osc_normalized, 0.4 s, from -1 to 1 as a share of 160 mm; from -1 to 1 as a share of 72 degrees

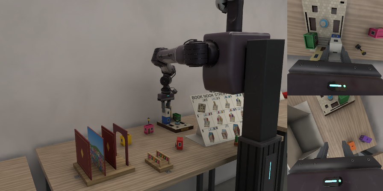R 429 -299 241, 11 29 -95, 94 -34 0, 42. L 574 1 119, 0 0 -100, 1 100 0, 31. Base. Camera -687 969 532, 83 -52 -19, -53 -85 -2

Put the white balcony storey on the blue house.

[0.000, 0.000, 0.000, 0.000, 0.000, 0.000, 0.23, 0.003, 0.000, -0.001, 0.001, 0.000, 0.003, 0.16, 0.000, 0.000, 0.000]
